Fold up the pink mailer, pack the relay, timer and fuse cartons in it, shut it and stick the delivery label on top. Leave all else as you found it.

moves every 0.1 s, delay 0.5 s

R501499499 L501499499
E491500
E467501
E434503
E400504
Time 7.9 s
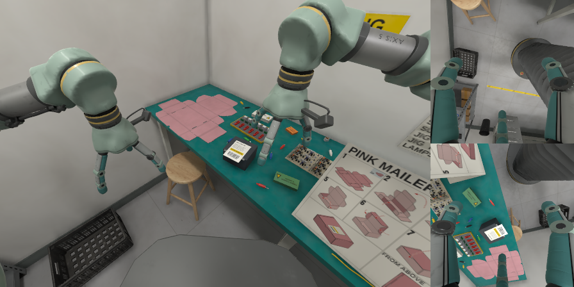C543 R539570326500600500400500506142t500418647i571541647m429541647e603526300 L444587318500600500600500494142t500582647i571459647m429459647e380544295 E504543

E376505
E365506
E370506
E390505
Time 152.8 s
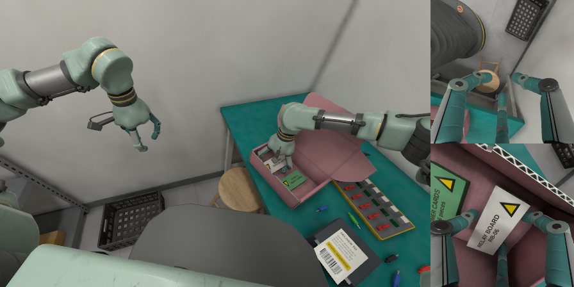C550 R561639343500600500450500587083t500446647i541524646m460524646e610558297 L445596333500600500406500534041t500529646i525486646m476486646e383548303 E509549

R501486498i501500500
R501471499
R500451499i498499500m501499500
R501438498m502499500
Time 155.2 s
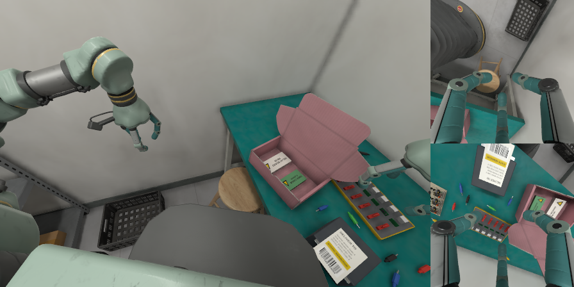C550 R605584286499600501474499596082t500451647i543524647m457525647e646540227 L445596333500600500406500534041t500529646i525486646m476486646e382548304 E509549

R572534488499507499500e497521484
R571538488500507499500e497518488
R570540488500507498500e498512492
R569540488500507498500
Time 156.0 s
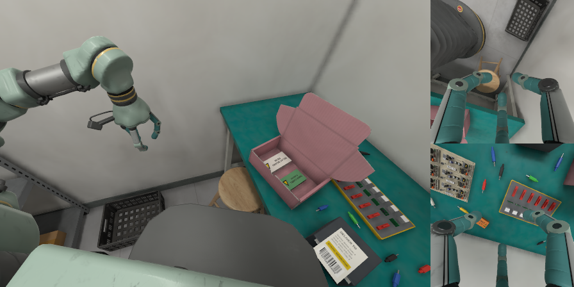C550 R655597277498600500490500600082t500451647i543524647m457525647e645557209 L445596333500600500406500534041t500529646i525486646m476486646e382548304 E509549

R511535496e502493507
hold
R501504498
hold
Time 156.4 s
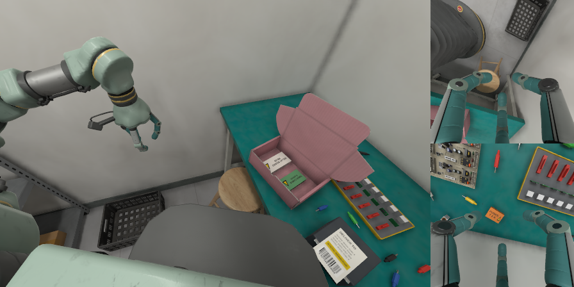C550 R675613274498600500498500600082t500451647i543524647m457525647e645557211 L445596333500600500406500534041t500529646i525486646m476486646e382548304 E509549

hold
hold
hold
hold
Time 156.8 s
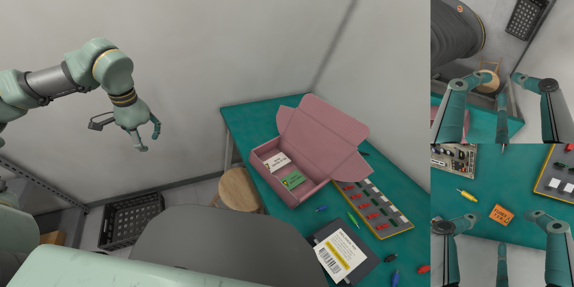C550 R680624273499600500499500600082t500451647i543524647m457525647e646555212 L445596333500600500406500534041t500529646i525486646m476486646e382548304 E509549

R498497499
hold
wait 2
R500511500500502500500t500503500i497499500m503499500
R502523500500503500500t500505499i494497499m506497499
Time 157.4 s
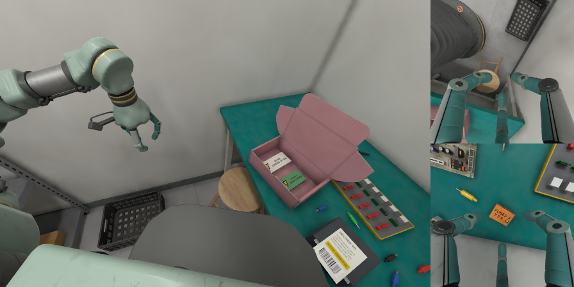C550 R680624273500600500499500600082t500451647i543524647m457525647e646555212 L445596333500600500406500534041t500529646i525486646m476486646e382548304 E509549

R502531500t500502500i497499500m502499500
R501530500t500506500i493496499m507496499
R500528499t500499500i501501500m499500500
R499524499
R499516499t500497500
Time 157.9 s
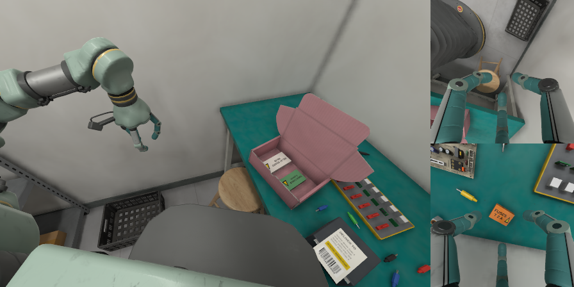C550 R680626273499600500500500600079t500453647i542524647m459524647e646555213 L445596333500600500406500534041t500529646i525486646m476486646e382548304 E509549

R499507499
hold
R499500499500501500500
Rm499502500
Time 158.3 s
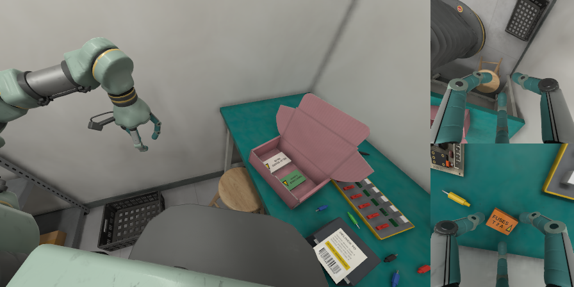C550 R681637273499600500501500600071t500456646i538522646m463522646e646554217 L445596333500600500406500534041t500529646i525486646m476486646e382548304 E509549

R499500499m499502501
Rm498502501
Rt500505500i496498500m504498500
Rm504498500
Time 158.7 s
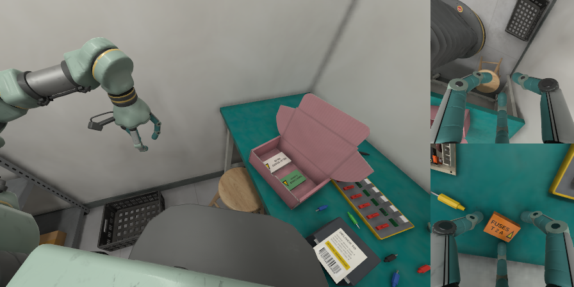C550 R681640274500600500502500600075t500454646i539522646m461522646e647554218 L445596333500600500406500534041t500529646i525486646m476486646e382548304 E509549

Rt500505500i495498500
Rt500505500m505499500
Rt500505500i495499500m505499500
Rt500505500i499501500m500501500
Rt500505500i500501500
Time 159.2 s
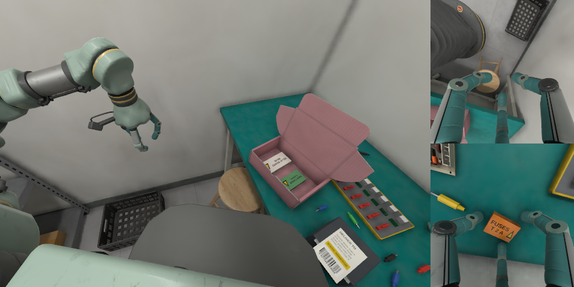C550 R681640274500600501502499600072t500456646i539521646m461521646e647554218 L445596333500600500406500534041t500529646i525486646m476486646e383548304 E509549

Rt500505500
Rt500505500
Rt500506500
hold
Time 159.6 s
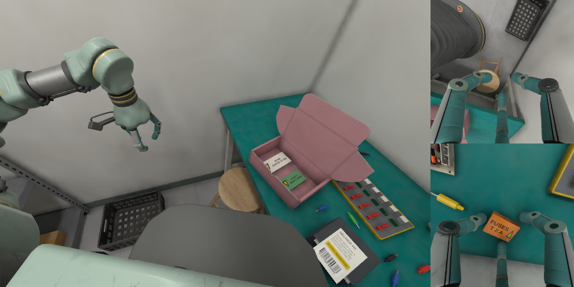C550 R681640274500600501502499600066t500462647i537521646m463521646e647554218 L445596333500600500406500534041t500529646i525486646m476486646e383548304 E509549

Rt500506499
Rt500507499
hold
Rt500505500
Rt500505500
Rt500505500
Rt500506499
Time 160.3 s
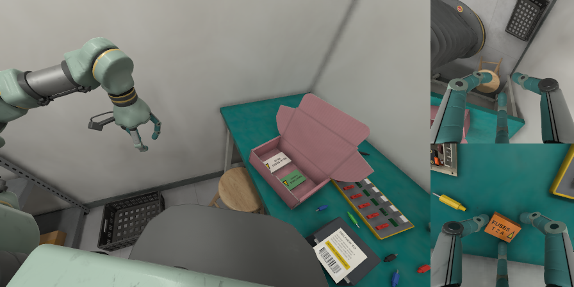C550 R681640274500600500502500600063t500467647i537522646m462521646e647554219 L445596334500600500406500534041t500529646i525486646m476486646e383548304 E509549

Rt500507499
hold
Rt500506499
Rt500505500
hold
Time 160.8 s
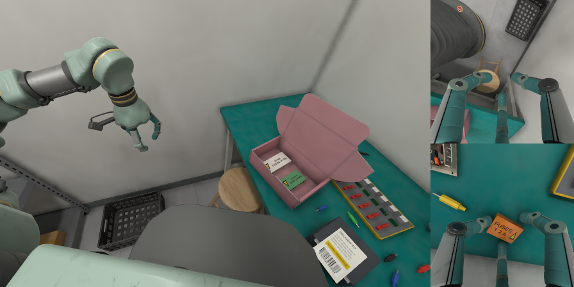C550 R681640273500600499502501600061t500471647i537522646m462522646e647554219 L445596334500600500406500534041t500529646i525486646m476486646e383548304 E509549

Rt500504500
Rt500505500
Rt500505500
Rt500506499
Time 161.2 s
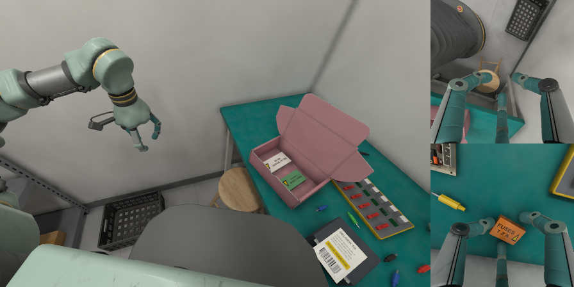C550 R681640274500600500502500600055t500478646i537521646m462521646e647554218 L445596334500600500406500534041t500529646i525486646m476486646e383548304 E509549

Rt500507499
Rt500507499
Rt500506499
Rt500507499
Rt500507499
Rt500506499
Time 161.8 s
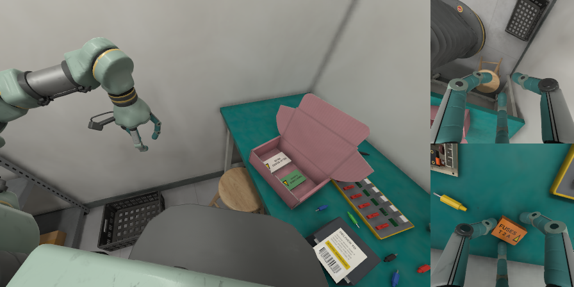C550 R681640273500600499502501600053t500482647i537522646m462521646e647554219 L445596334500600500406500534041t500529646i525486646m476486646e383548304 E509549

Rt500507499
Rt500507499
hold
hold
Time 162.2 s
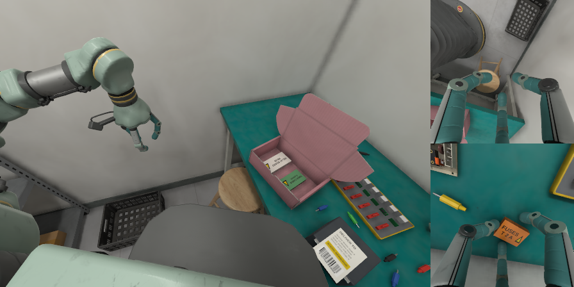C550 R681640273500600499502501600051t500486647i537522646m462521646e647554219 L445596334500600500406500534041t500529646i525486646m476486646e383548304 E509549

Rt500508496i491495499m509495499
Rt500512493i483490496m517490496
Rt500516491i478487493m522487494
Rt500512494i482490494m518490494
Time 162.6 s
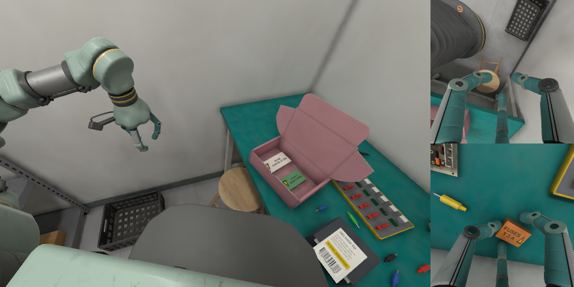C550 R681640273500600499502501600048t500490648i537522646m462522646e647554219 L445596334500600500406500534041t500529646i525486646m476486646e383548304 E509549

Rt500510496m514493495
Ri486493495m514493495
Rt500507496i485493495
Ri484493494m514495495
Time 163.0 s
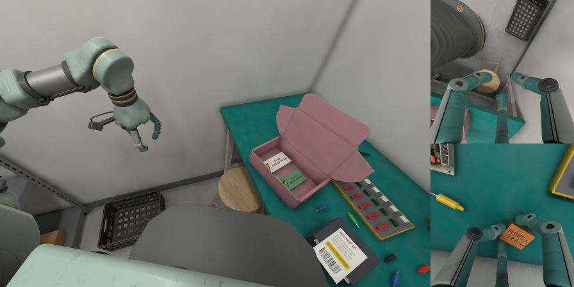C550 R681640274500600500502500600024t500502642i526514644m474514644e646554218 L445596333500600500406500534041t500529646i525486646m476486646e382548304 E509549

Ri487494495m513494496
Rt500499500i493496498
Rt500485509i506503507m493504507
Rt500486508m494504506
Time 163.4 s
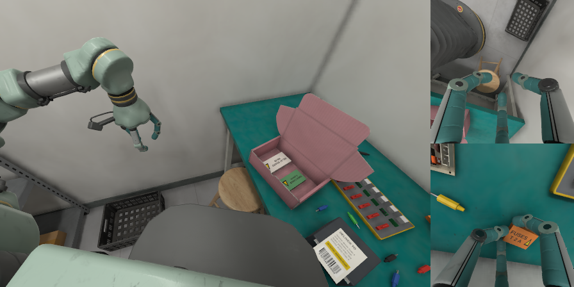C550 R681640273500600500502500600020t500509640i520511643m479510642e646554218 L445596333500600500406500534041t500529646i525486646m476486646e382548304 E509549

Ri503503504m497503504
Ri499500502m501500502
Ri497499501m502499501
Ri497499501m503499501
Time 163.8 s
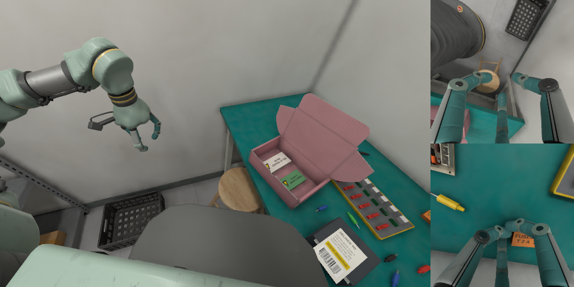C550 R681640273500600500502500600009t500507640i514507642m486507642e646554218 L445596333500600500406500534041t500529646i525486646m476486646e382548304 E509549

Ri495498500m504499500
Ri495498500m505498500
Ri494498500m505498500
Ri494498499m505498500
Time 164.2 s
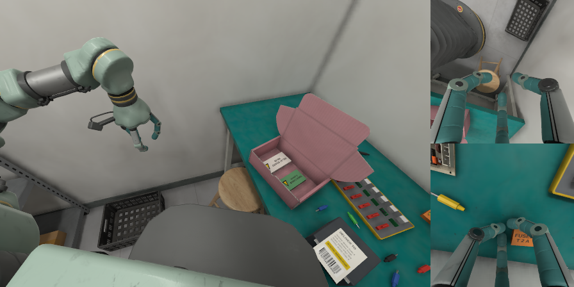C550 R681640274500600500502500600011t500497646i516508647m483509646e647554218 L445596333500600500406500534041t500529646i525486646m476486646e382548304 E509549

R500501496i493497499m505497500
R501502496499500499500i493497499m505497500
Ri494497499m505497499
Ri494497499m506496499
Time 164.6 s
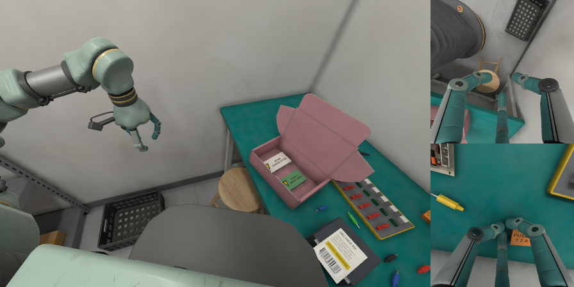C550 R681640274499600501502499600006t500496646i514507647m488507647e647554218 L445596333500600500406500534041t500529646i525486646m476486646e383548304 E509549

Rt500504498i493497496m506496496
Ri493496496
R500502497m506496496
R500500497t500503499i496497498m504497498
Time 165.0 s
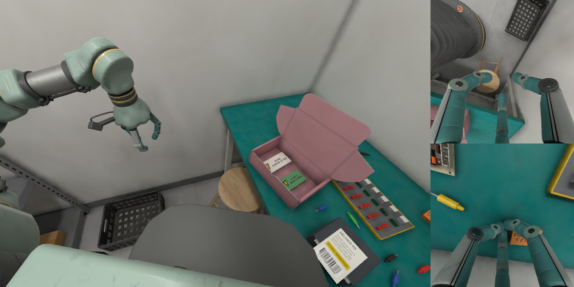C550 R681640274500600500502500600002t500495647i510505648m491506648e647554218 L445596333500600500406500534041t500529646i525486646m476486646e383548304 E509549

R500495497t500489501i506503500m493503500
R500490497t500475502i522512501m478512501
R499486499t500466501i529517500m470517500
R499484500500499500500t500473499i524514500
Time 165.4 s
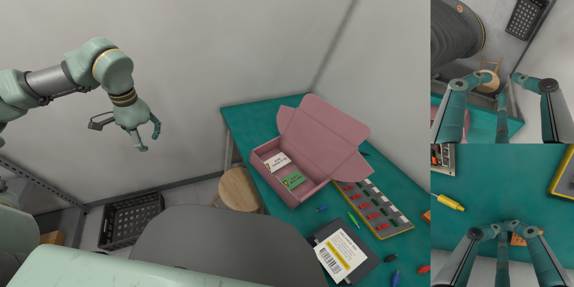C550 R681640274500600500502500600000t500495647i508505647m492505647e647554218 L445596333500600500406500534041t500529646i525486646m476486646e383548304 E509549

R498485501t500483498i514508499
R498486502500497500500
R498488504500496500500
R498490505500494500500
